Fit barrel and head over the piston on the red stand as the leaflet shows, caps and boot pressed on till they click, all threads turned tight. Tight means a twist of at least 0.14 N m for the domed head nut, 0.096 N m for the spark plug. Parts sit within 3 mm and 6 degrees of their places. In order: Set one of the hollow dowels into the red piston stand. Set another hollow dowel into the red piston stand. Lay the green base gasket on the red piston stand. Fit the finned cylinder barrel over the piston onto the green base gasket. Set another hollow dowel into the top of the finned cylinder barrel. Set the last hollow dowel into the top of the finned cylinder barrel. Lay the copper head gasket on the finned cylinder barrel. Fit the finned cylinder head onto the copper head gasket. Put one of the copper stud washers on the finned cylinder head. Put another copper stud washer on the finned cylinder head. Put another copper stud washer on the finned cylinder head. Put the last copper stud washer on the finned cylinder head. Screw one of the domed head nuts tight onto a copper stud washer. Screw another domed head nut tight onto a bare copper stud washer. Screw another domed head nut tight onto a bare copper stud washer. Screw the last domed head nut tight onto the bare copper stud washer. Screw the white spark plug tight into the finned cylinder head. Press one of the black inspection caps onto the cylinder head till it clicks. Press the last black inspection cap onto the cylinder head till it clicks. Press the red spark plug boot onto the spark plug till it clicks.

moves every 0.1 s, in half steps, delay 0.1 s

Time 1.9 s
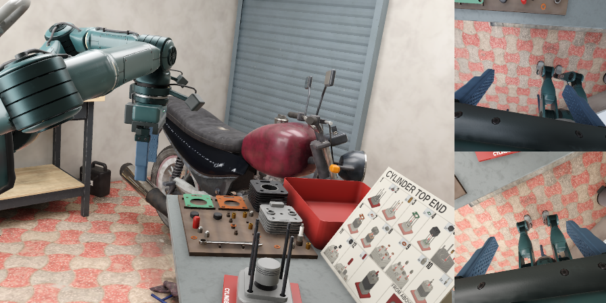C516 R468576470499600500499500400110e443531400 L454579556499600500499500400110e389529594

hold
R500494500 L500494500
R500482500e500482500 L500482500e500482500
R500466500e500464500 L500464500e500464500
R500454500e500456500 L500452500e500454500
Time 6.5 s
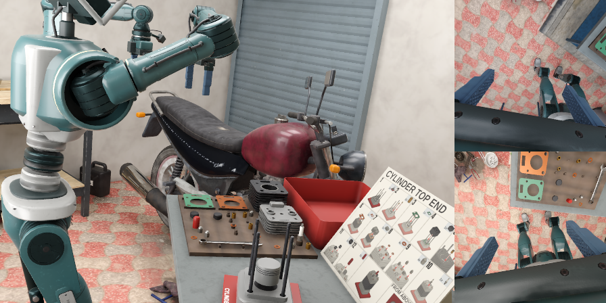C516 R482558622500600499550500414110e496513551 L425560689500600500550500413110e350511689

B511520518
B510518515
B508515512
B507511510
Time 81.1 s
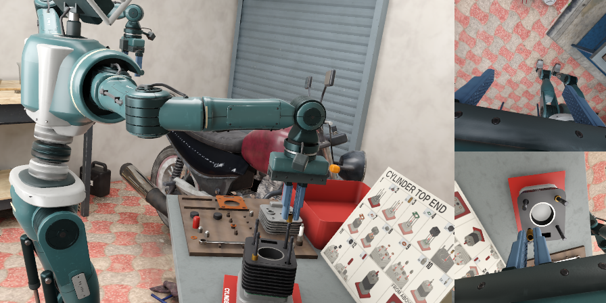C516 R543597475500600500400500501011e468548472 L417560704500600500556500417110e342511698

R503512478
R502506493
hold
hold
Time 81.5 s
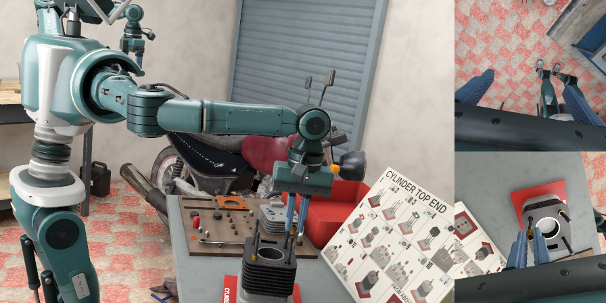C516 R543599471500600500400500504011e468548472 L417560704500600500556500417110e342511698

R498504501
R500510500
R500512500
R501512502
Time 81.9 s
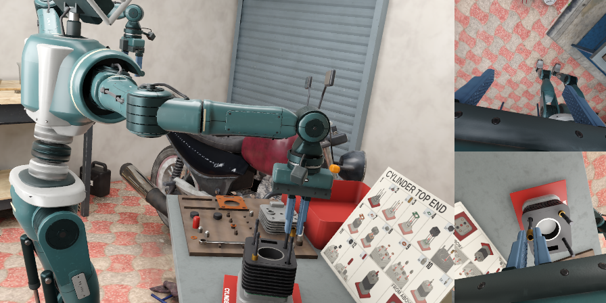C516 R543600471500600500400500504011e468548472 L417560704500600500556500417110e342511698

hold
R500502500
R500500500
hold
R500502500
R500514500
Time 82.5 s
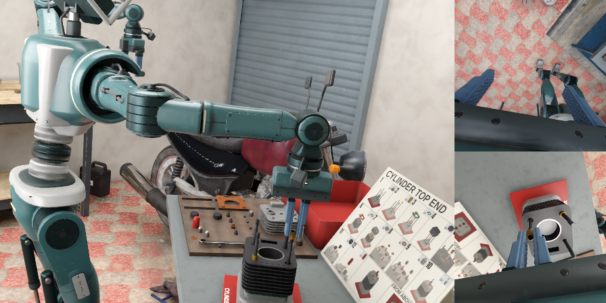C516 R543602471500600500400500504011e468548472 L417560704500600500556500417110e342511698

R500528500
R500544500
R500554500499500498500
R500546500
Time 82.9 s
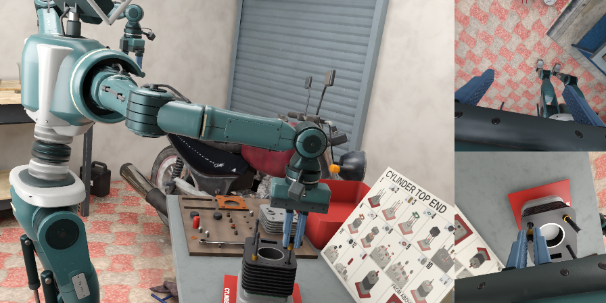C516 R543610471500600500400500504011e468548472 L417560704500600500556500417110e342511698

R500530500
R500514500
hold
hold
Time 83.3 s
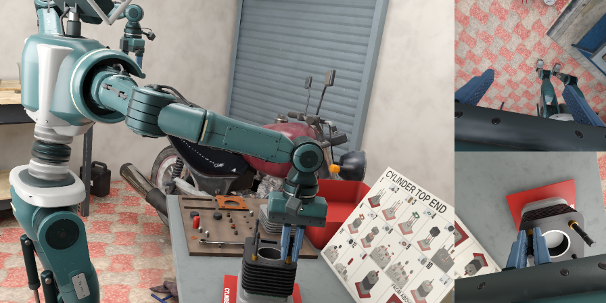C516 R543615471500600500400500504011e468548473 L417560704500600500556500417110e342511698

hold
R500502500503500500500
R498504501507500500500
R500506503506500501500
R500504500
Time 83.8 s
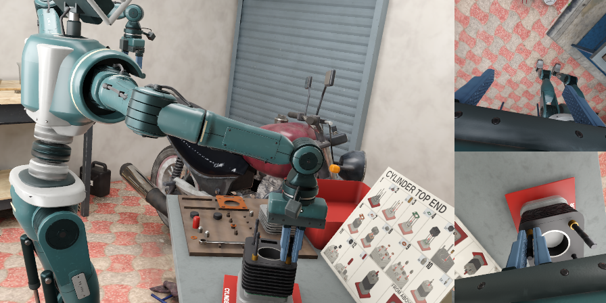C516 R543615471500600503400500504011e469548473 L417560704500600500556500417110e342511698

R500504500498500501500
R500502500497500500500
R500504500494500499500
R500504500
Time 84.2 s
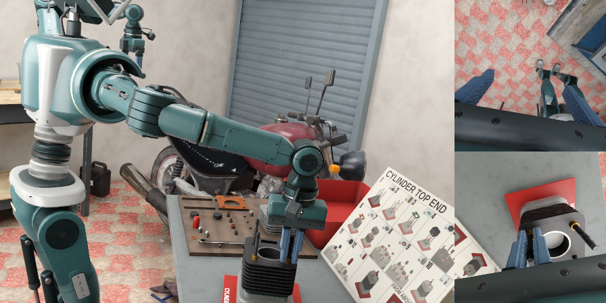C516 R543616471500600501400500504011e469548473 L417560704500600500556500417110e342511698

R500506500
R500506500
hold
hold
R500502500498500501510
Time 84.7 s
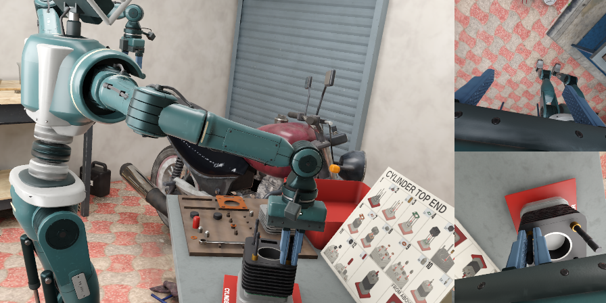C516 R543617471500600500400500504011e469548473 L417560704500600500556500417110e342511698

hold
hold
hold
R500490500
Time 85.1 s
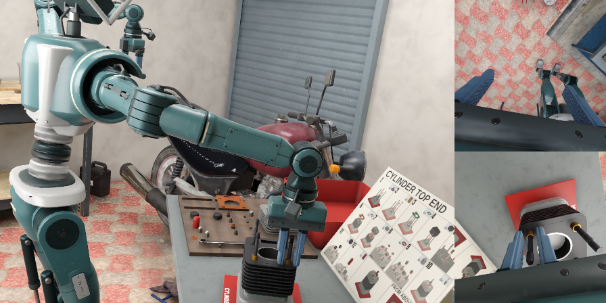C516 R543617471500600500400500504021e469548473 L417560704500600500556500417110e342511698

R500472500
R500450500
R500428500
R497428500e492502496
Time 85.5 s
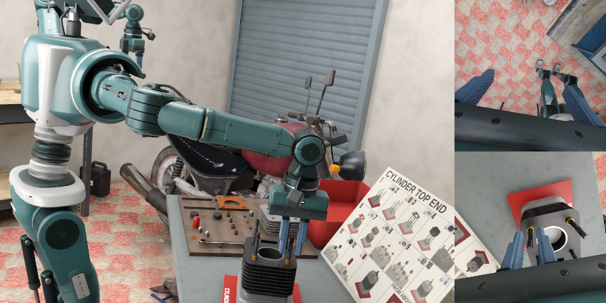C516 R543607471500600500400500504021e468547472 L417560704500600500556500417110e342511698

R497450500e496506498
R500472500
hold
hold
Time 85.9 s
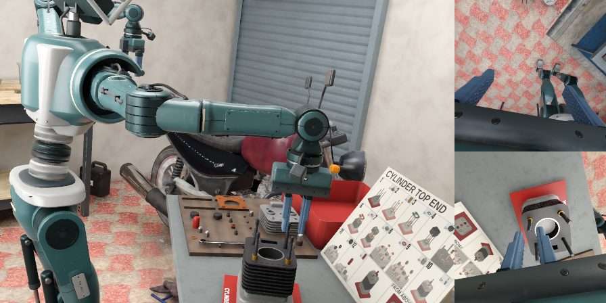C516 R543599471500600500400500505021e467548472 L417560704499600500556500417110e342511698

hold
R500500500
R501500504500500500540
R498500521500498500540
R495498544500498500540
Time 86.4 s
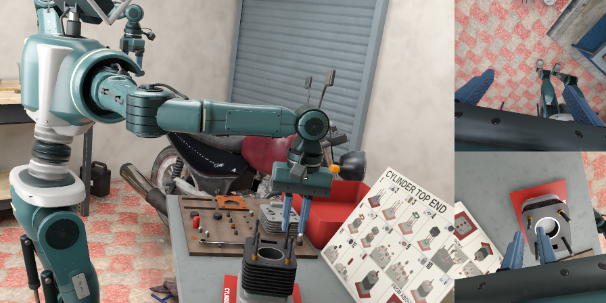C516 R543599473500600500400500504031e467548472 L417560704499600500556500417110e342511698

R489498576500498500540
R485500604500496500540
R483506617500494500540
R484514619502494499540
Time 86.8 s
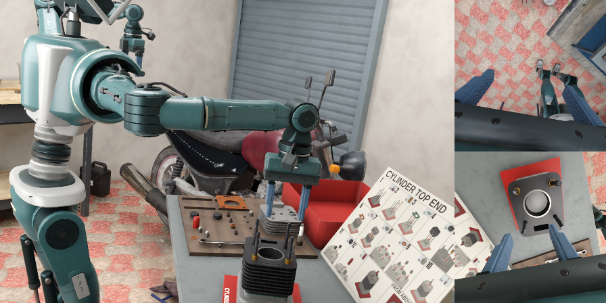C516 R539600494500600499400500501067e467547472 L417560704500600500556500417110e342511698

R484522616502496499532
R483528615501496502500
R483532615501494502500
R483536615
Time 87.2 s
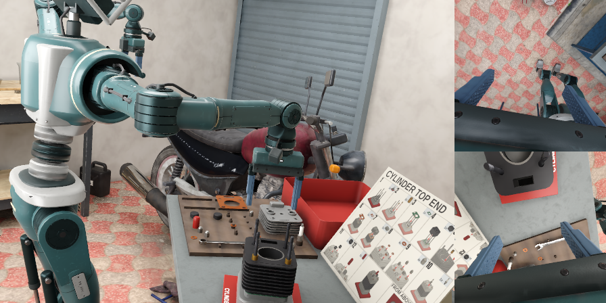C516 R536604516500600499400500498098e472548474 L417560704499600500556500417110e342511698

R484536616500496500500
R485534614500494500500
R485534614502494499500
R483536615503496500500
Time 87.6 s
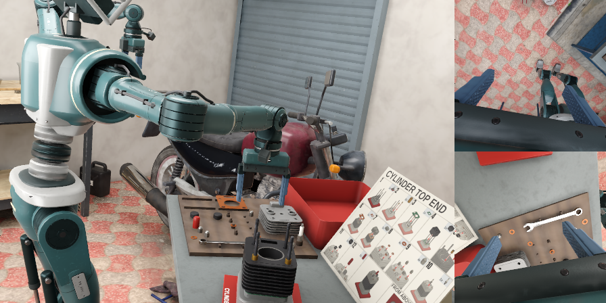C516 R532613544500600499400500493099e486552485 L417560704499600500556500417110e342510698

R485536614501496502500e562516564
R485536614500494500500
R486532612
R483536615500496500500
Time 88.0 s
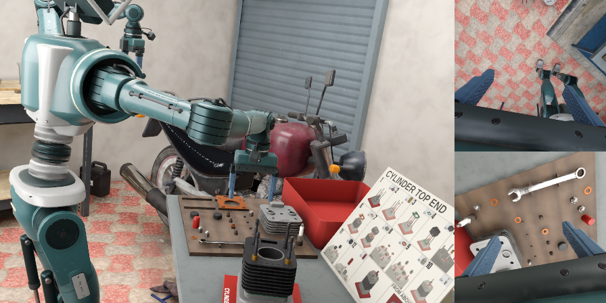C516 R528621570500600499400500490099e499556501 L417560704499600500556500417110e342510698

R485536614500494500500
R483536615502494499500
R483536612502494499500
R485538611e525520604
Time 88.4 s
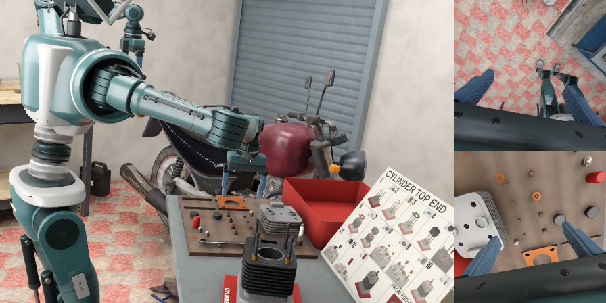C516 R524629595500600499401500486099e508563522 L417560704499600500556500417110e342510698

R486540602500496500500
R488542591
R489538563502498499500
R497526532502498499500
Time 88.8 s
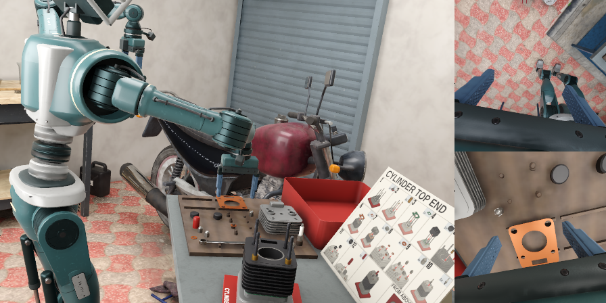C516 R521638614500600499401500484099e510568541 L417560704499600500556500417110e342511698

R500514513
R500504503
hold
hold
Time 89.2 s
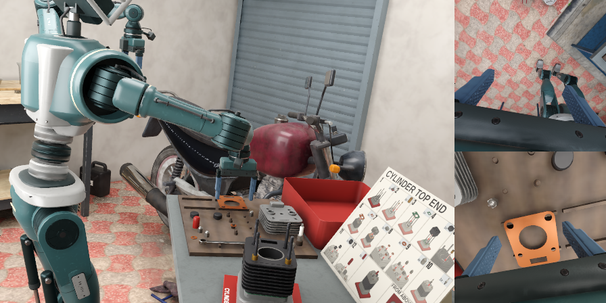C516 R520640616500600500401500483099e509569543 L417560704500600500556500417110e342511698

R500514497
R499530498
R500534500
R500526500
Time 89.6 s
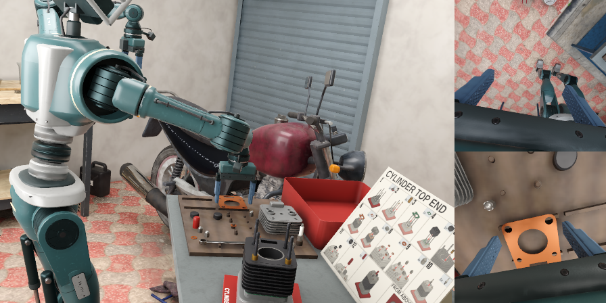C516 R520644615500600500401500483099e509570543 L417560704500600500556500417110e342511698

R500514500
R500504500
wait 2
R500500500500500500480
hold
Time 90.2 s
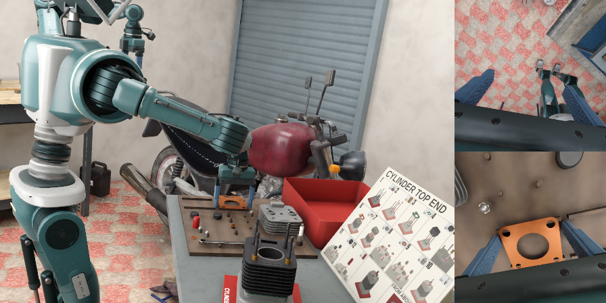C516 R520647615500600500401500483099e508572544 L417560704500600500556500417110e342511698

hold
hold
hold
hold
R500490497
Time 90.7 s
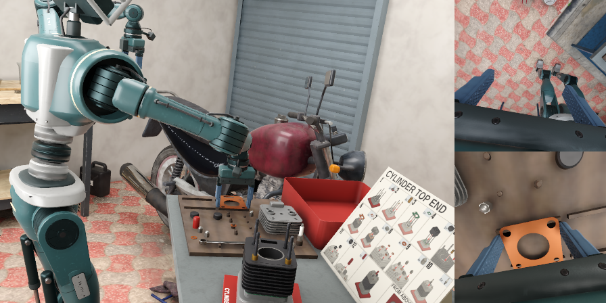C516 R520647615500600500401500483090e508572544 L417560704500600500556500417110e342511698

R501470494
R503448473
R505432439500502500500
R508432410501504502500
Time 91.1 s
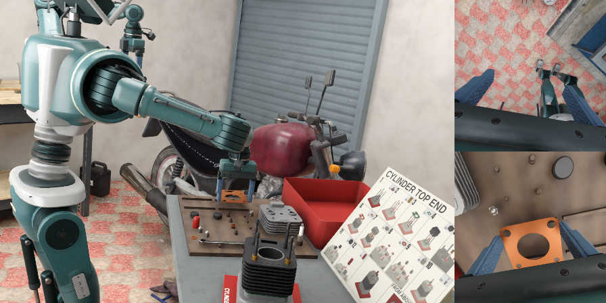C516 R521637609501600500401501484090e509567535 L417560704499600500556500417110e342511698

R510444393501506502500
R510454386498506501500
R510460386498504501500
R509462384498504501500
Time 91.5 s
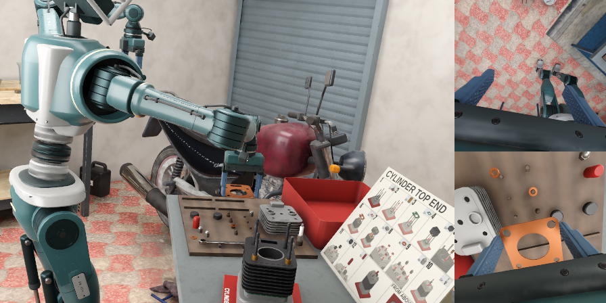C516 R523627588500600500401500487090e507561518 L417560704500600500556500417110e342511698

R510464383498506501500
R511464384500506500500
R511462384500504500500
R510462386500504500500
